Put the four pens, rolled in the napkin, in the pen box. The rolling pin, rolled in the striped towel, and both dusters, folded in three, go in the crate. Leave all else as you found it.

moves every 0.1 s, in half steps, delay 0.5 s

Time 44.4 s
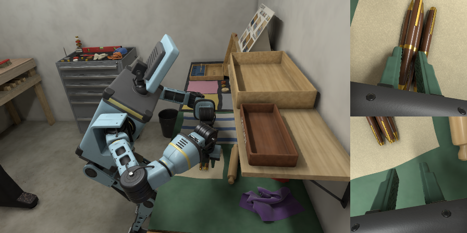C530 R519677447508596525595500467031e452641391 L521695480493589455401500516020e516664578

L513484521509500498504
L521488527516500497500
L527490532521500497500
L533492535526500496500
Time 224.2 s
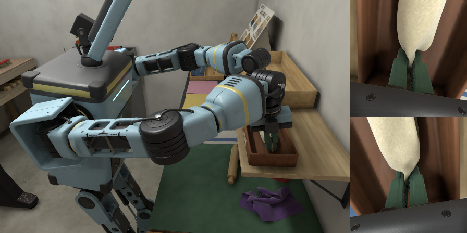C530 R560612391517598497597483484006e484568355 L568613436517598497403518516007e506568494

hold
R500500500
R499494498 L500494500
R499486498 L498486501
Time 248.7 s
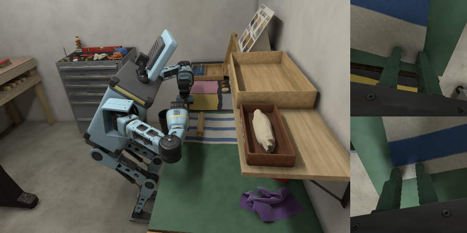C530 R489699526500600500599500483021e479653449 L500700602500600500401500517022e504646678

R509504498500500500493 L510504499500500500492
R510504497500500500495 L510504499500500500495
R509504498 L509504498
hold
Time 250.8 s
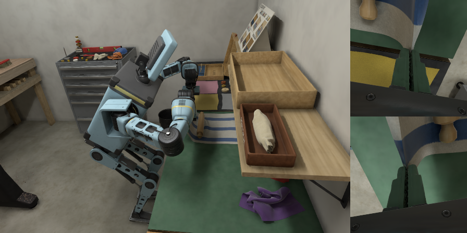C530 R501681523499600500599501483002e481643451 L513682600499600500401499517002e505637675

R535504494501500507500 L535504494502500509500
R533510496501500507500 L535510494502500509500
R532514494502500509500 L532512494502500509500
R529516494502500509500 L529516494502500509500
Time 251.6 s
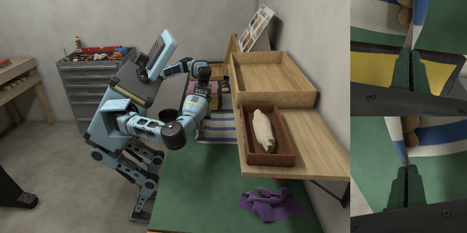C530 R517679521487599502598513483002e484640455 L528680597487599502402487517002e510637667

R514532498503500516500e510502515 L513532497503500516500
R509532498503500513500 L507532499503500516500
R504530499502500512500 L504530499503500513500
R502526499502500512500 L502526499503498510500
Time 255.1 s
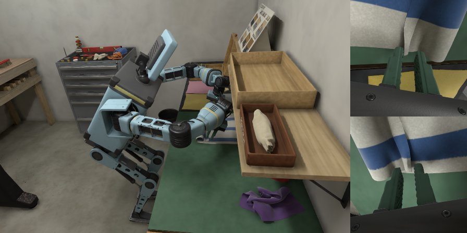C530 R529691519468594505593533484017e490644463 L541692595467594506407467516017e515640655

R485492526498500488500 L477494480497500487500e497488505
R479496534498500488500 L471498475498500488500e498490501
R476496539498500488500 L464498470498500488500e500490494
R473498542498500488500 L461498467498500488500e502492490
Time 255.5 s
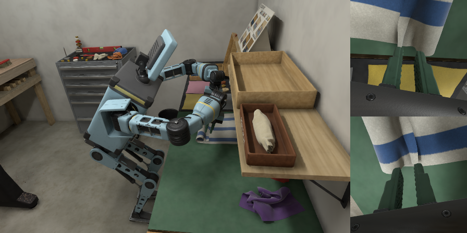C530 R528683521479598503596521484017e488639462 L539684592479598504404479516017e514636657

R474496543498500488500 L460496466495500488500e502490487
R475500542499500490500 L460500468497500490500e502490487
R479498537499500490500 L468498472498500491500e502490487
R482500528498500491500 L475500480498500491500
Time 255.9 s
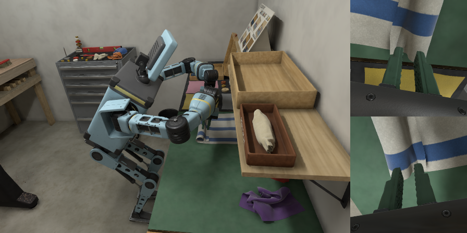C530 R524682528488599501598512483017e489637462 L532683587489599503402488517017e513634658

R487500519499500493500 L481500484499500493500
R493500511
L499500498
hold
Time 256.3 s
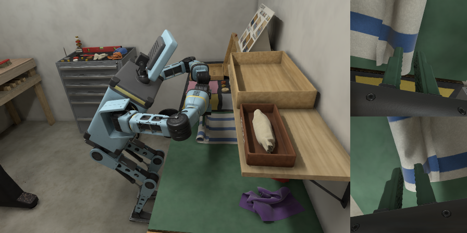C530 R518681536497600500599503483017e490635465 L525682580497600501401497517017e514631655

hold
R494506500 L496508501
R490514501 L491514502
R486520502 L488520502
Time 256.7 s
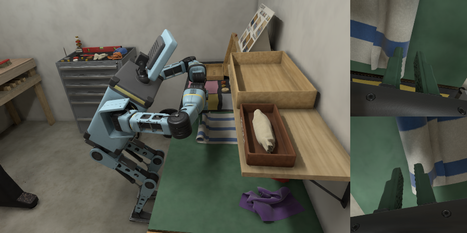C530 R516681539500600500599500483017e491634467 L522682578500600500401500517017e514631654

R486522502 L488522502
R487522503 L490522501
R491522502 L493520501
R497518500 L498518501
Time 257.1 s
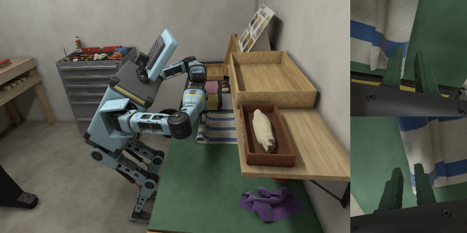C530 R515682539500600500599500483017e491635466 L521684578500600500401500517017e514632654

R502516499 L503516500
R503512500 L504512499
R503510500 L503510497
hold
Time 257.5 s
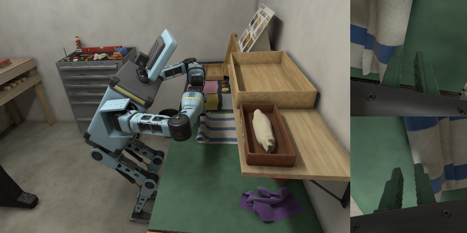C530 R513687540500600500599500483017e491638466 L519688579500600500401500517017e514634655

hold
hold
hold
R512500498 L510502499
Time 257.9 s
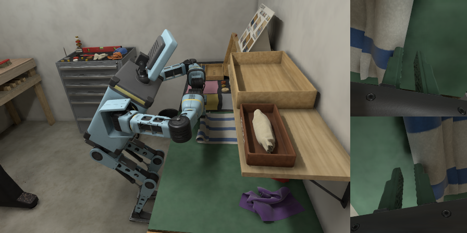C530 R513690540500600500599500483017e491639466 L520691579500600500401500516017e515636655

R520498496 L520500496
R525498495 L525500495
R523500496 L523502496
R523502496 L521502497
R522502495 L520504496
R523504496 L522504495
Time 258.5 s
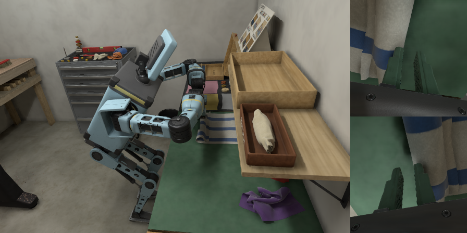C530 R515690539500600500599500483017e491639466 L521690578500600500401500517017e515636654

R523504496 L523504496
R522504495e504496507 L522504495
R522504495e502494506 L520504496e502496493
R523506493 L523504496
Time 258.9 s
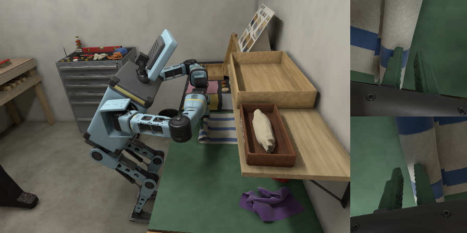C530 R519689539500600500599500483017e491639467 L526690578500600500401500517017e515636653

R525508495 L523506496
R523508496 L523506496
R522506495 L523504496
R522504495 L523502496
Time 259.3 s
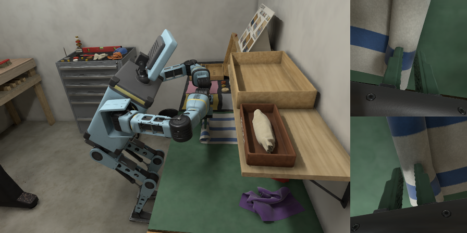C530 R524689538500600500599500483017e492639468 L531690577500600500401500516017e516636651

R525504495 L523504496
R525506495 L523506496
R522508495 L522506495
L513506497
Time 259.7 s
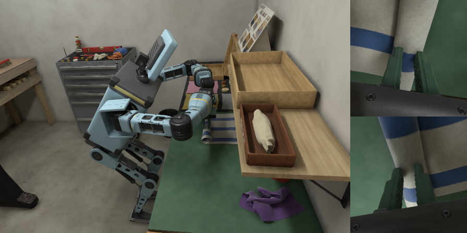C530 R529689537500600500599500483018e492639469 L535690576500600500401500517018e516636650

hold
R502506499
hold
L502506499
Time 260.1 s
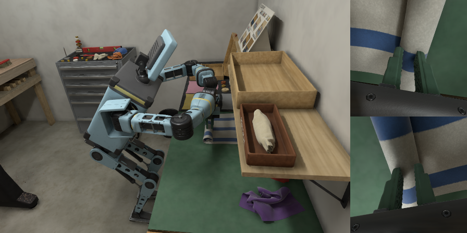C530 R534689536500600500599500483017e493639470 L540690575500600500401500517017e517636648

R510506497 L510506497
R522504495 L520506496
R526506494 L526506494
R526506494 L526506494
R526506494 L526508494
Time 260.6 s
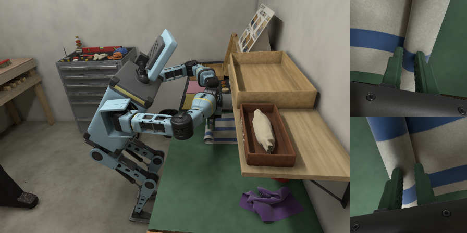C530 R535689536500600500599500483017e493639471 L541690575500600500401500516017e517636647

R525508495 L525508495
R516506497 L516506497
hold
hold
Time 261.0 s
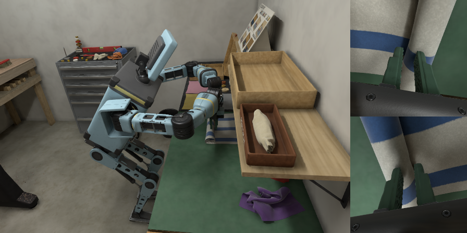C530 R539689535500600500599500483017e494639473 L546690574500600501401500516017e517637645

hold
hold
R500486500 L500486500e498488501
R500470500499500498500 L500472500499500498500e497478503
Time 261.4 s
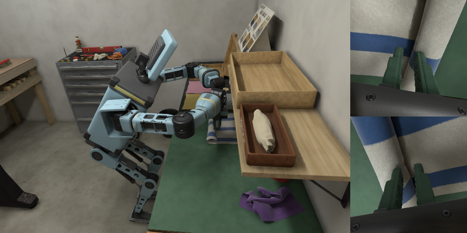C530 R543690534500600500599500483017e495640474 L550691574500600501401500517017e518637643

R494472502498500491500 L493474501498500491500
R481488506497500484500 L481488503497500484500
R465498506496500477500 L467498507496500477500
R457496508496500474500 L457496508495500475500
R451496507496500474500e485484473 L451498510495502475500
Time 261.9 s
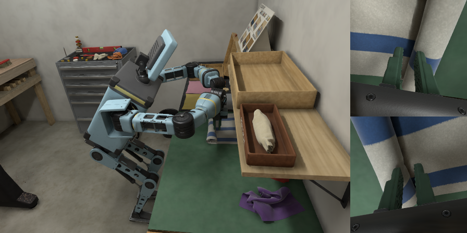C530 R543688534500600500599500483017e495638474 L550689574500600500401500517017e517635643

R452498509495500475500e487482479 L452498509495502475500
R461500507495500478500 L462500508496500477500
R474502504497500481500 L475500505496500480500e493488514
R488514502498500488500 L488514502498500488500
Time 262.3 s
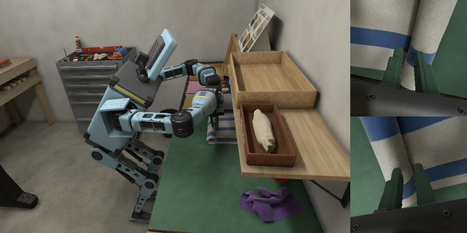C530 R537685536516599497597484483017e492636469 L543686575515599498403516516017e516633650

R498524501 L497526500
R503534500 L503534500
R504532499 L506532500
R512518498 L512518498
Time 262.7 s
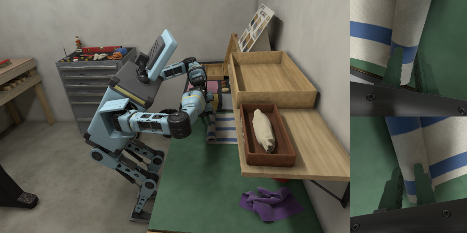C530 R529684537531595494594469484017e490633465 L535686576531595495406531516017e514632656

R520502496 L520504496
R525500495 L525502495
R527500495 L526502496
R527498495 L526502496
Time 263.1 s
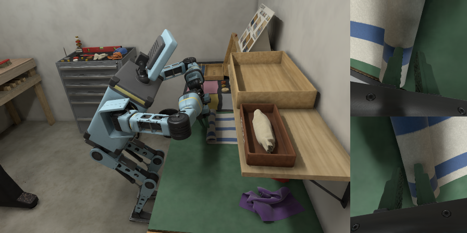C530 R528690537534594494593466484017e490637465 L535691576534594494407534516017e514635656

R527500495 L527502495
R527500495 L527502495
R526500494 L526502494
R525500495 L525500495
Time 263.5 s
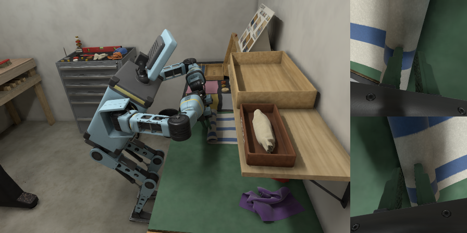C530 R532690536534594494592465484017e491637466 L539691575534594494408535516017e515635655

R525498495 L525498495
R527496495e502492506 L525500495e502494490
R527496495 L527500495
R527498495 L527500495
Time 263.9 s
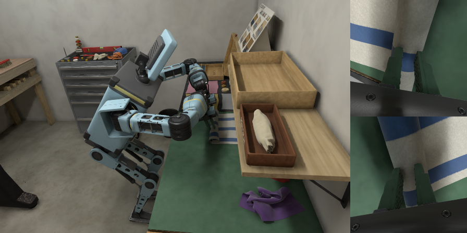C530 R538689535534594494592465484017e491637467 L545691575534594494408535516017e515635653

R527498495 L527500495
R526498496 L527502495
R527500495 L527502495
R527502495 L526504494
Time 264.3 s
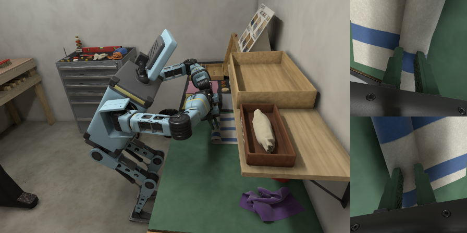C530 R543688535534594494593466484017e492636468 L549689574534594494408535516017e515634651

R527502495 L526504494
R527504495 L527506495
R527506495 L527508495
R526508494 L526508494
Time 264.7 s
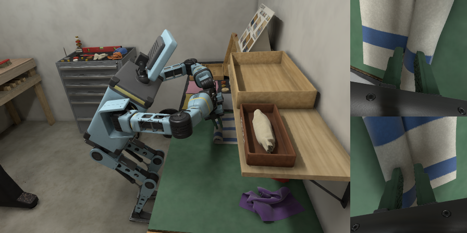C530 R548687534534594494593466484017e492636469 L555688573534594494407534516017e516634649

R523510493 L523508493
R515508495
L504504499
hold
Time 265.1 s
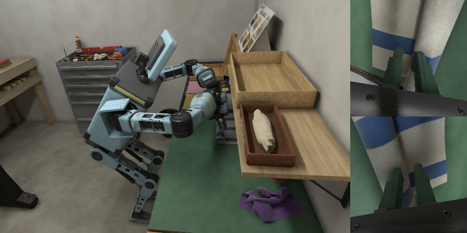C530 R554687533534594494593466484017e493637471 L561688572534594494407534516017e517635647

R500504500
R500502500 L500500500
R500492500 L502490499
R500482500 L500480500
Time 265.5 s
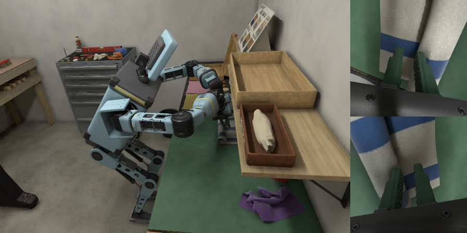C530 R558688532534594494593466484017e494637472 L564689571534594494407534516017e517636645

R493482501 L493482501e497484505
R483490504499500498500e496484495 L481490503499500498500
R468496506 L468496506
R457496508500500497500 L458496509500500497500
R451498507500500497500 L452498509500500497500
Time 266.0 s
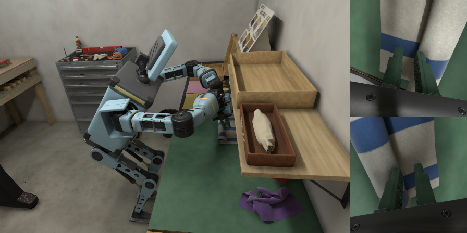C530 R558687532534594494593466484017e494637472 L564688571534594494407534516017e517635645

R452498509 L452498509500500497500
R463498506499500498500 L462500508
R475502505 L475502505499500498500
R487514503 L488514502
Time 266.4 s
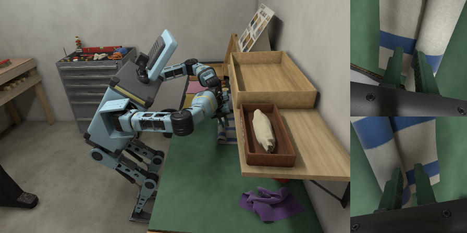C530 R553685533535594493592465484017e492634470 L559686572535594494408535516017e516633649

R496526501 L497526500
R503534500 L502534499
R506532498 L504532499
R512518498 L512520498
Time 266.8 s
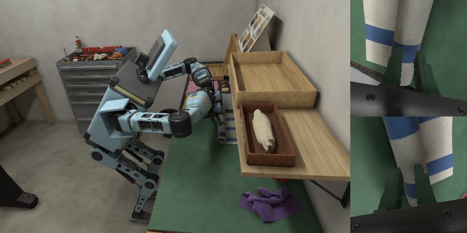C530 R544684534537593493591462485017e491634468 L551685573537593494409537516017e515633652

R520502496 L520502496e502498490
R526498496 L526500496e502494487
R526498496 L527500495
R526498496 L527500495
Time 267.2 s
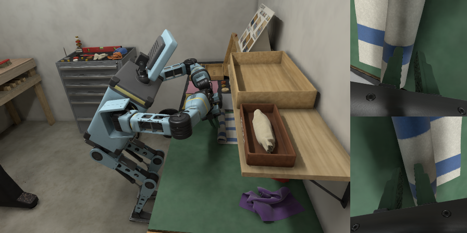C530 R543690534537593493592463485017e492638468 L550691573537593493409538516017e515636652

R527498495 L527500495
R527498495 L527500495
R526500494e502496506 L525500495
R525498495e501494504 L525498495
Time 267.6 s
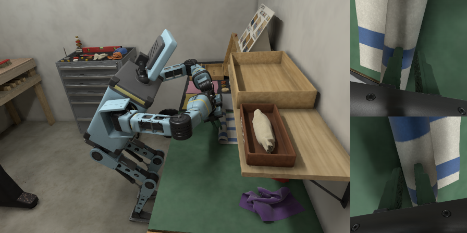C530 R547690534537593493591463485018e492638469 L554691573537593493409538516017e516635651

R525494495e502498506 L525496495
R527496495e502500506 L527498495
R526496496e505496512 L527498495
R525496495 L526498494
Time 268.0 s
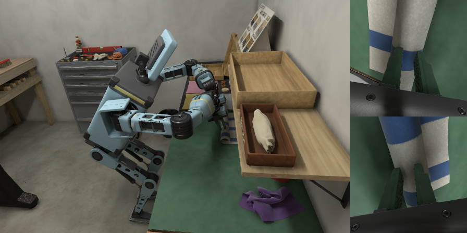C530 R553689533536593493592463485017e493637470 L560691572537593493409538516017e516636648

R525498495 L526498494
R526498496 L525498495
R527498495 L526498494
R527498495 L529500494
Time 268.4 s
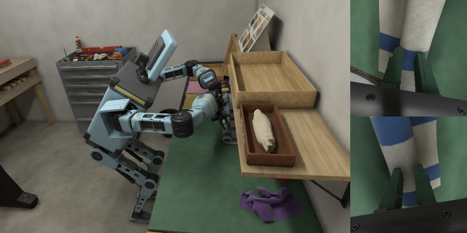C530 R558688532536593493592463485017e494637472 L565689571537593494409538516017e517636646

R527500495 L529502494
R527502495 L527502495
R527504495 L527504495
R526506496 L526506494
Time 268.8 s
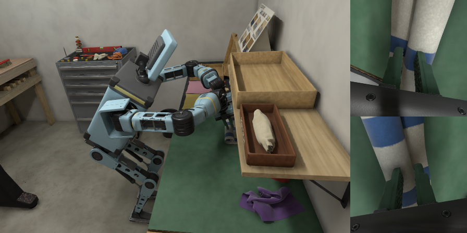C530 R563687531536593493592463485017e495637475 L570688570537593494409537516017e518636643

R523506496 L523506496
R515504495 L514504498
hold
hold
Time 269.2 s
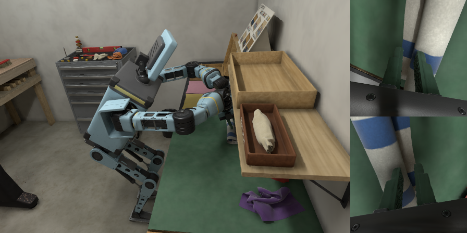C530 R569687530536593493592463485017e496637478 L576688569537593494409538516017e518636639

hold
R501492502 L502490499e500488494
R500482500 L502482499
R493482501 L493484501
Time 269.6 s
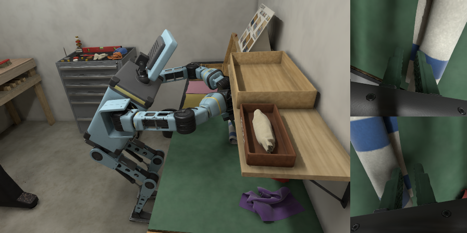C530 R573687529536593493592463485017e497638480 L580689569537593494409537516017e518637637

R481492503 L480492504
R468496506 L468496506
R458496507e489490475 L460496508
R452498509e488490474 L454498511
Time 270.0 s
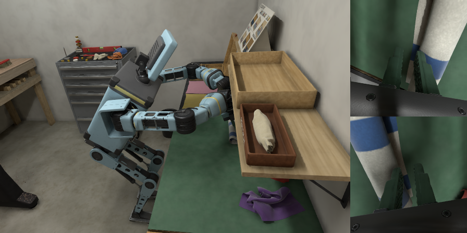C530 R573686529536593493592463485017e497637480 L580687568537593494409538516017e518635637

R454500508e489490478 L454498511
R464500507500500500500e493494485 L464502507
R475500505e495502488 L475502505
R487516503e499512493 L487516503
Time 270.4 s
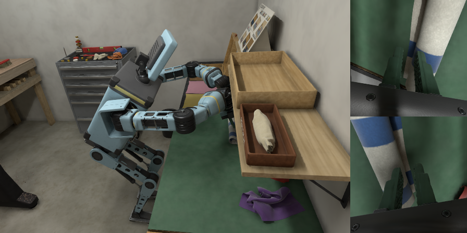C530 R568684530537593493592463485017e495636476 L575686569537593493409538516017e518634641

R498526501e500512497 L497524500
R503530500 L504530499
R504532499 L504532499
R512520498 L512520498
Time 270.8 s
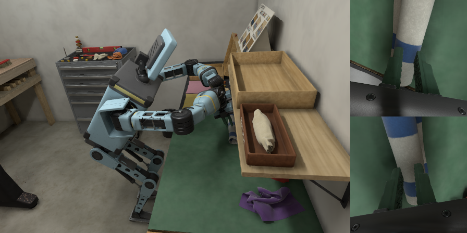C530 R559684532537593493591462485017e493635472 L566685571537593493409538516017e517633646

R519504497 L519504497
R523502496 L523502496
R525502495 L525502495
R525502495 L525500495e503494482
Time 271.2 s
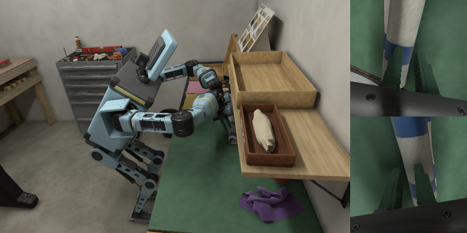C530 R559689532537593493591462485017e494638472 L565691571537593493409538516017e517637646

R525500495 L525500495
R525500495 L525500495
R525500495 L523500496
R523500496 L523498496
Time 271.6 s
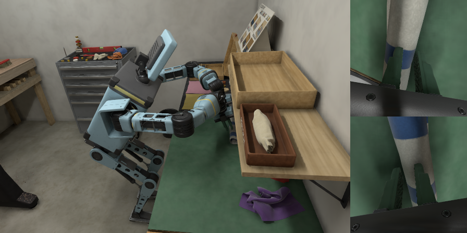C530 R562690531537593493591462485018e495638474 L569691570537593493409538516017e518637644

R523498496 L523498496
R525498495 L523498493
R525498495 L523498493
R525498495 L525498495
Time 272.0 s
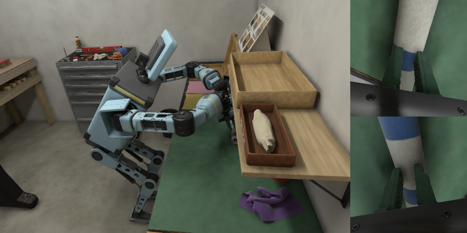C530 R567689530537593493591462485017e496639477 L574690569537593493409538516017e518637640

R525498495 L523498496
R525498495 L523498496
R523498496 L522498495
R516500497 L515500495
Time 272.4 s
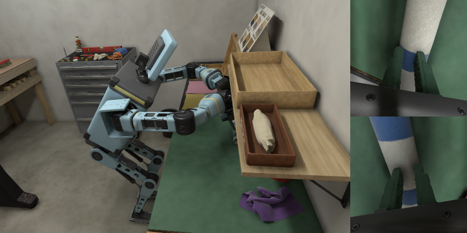C530 R572688530537593493591463485017e497639480 L579689569537593494409538516017e518637637

hold
hold
hold
R500496500500500500505 L500496500500500500505
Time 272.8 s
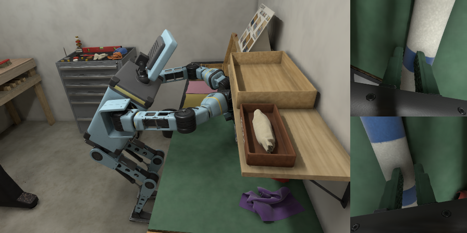C530 R577687529537593493592463485017e498639483 L584688568537593494409537516017e519637633

R498490501500500500527e500490500 L498490501500500500527
R496492501e497486497 L496492501
R494498500500500500534e499496496 L493498501500500500530
R493502501e498500494 L493502501
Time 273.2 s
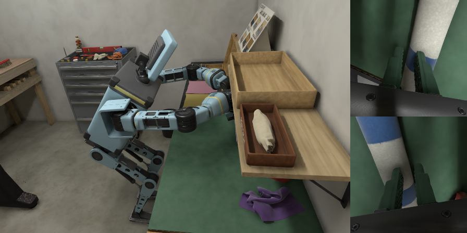C530 R578687529537593493592463485017e498639484 L585688568537593494409538516017e519637633

R493508501 L494510502
R496512501501500504500 L496512501501500504500
R496522501502500509500 L496522501502500512500
R498528501502500514500 L500528500503500513500
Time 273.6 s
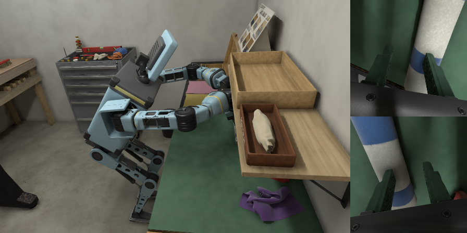C530 R578685529537593493591463485051e498637483 L584687568537593494409538516050e519636633

R503536500502500514500 L504536499503500516500
R507540499502500514500 L507542499503500513500
R509540498502500512500 L509544498502500512500
R504524499502500509500 L504528499502500509500
